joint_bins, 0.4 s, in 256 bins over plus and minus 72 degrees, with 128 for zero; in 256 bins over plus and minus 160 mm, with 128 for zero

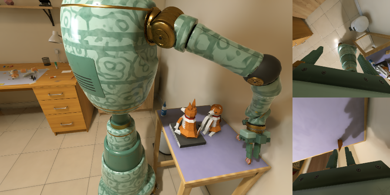R joints 30 75 -81 66 93 -64 -19, 188 -664 52, -32 -26 -91, 62 -78 0, 24. L joints 65 41 -50 103 136 -151 113, 454 242 365, 0 0 -100, 0 -100 0, 110. Torso joints 480. Base. Camera -434 -483 606, 70 48 -53, 58 -81 3

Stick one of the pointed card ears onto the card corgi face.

126 120 128 116 128 133 123 55 128 128 128 128 128 128 128 255 128 128 128 128
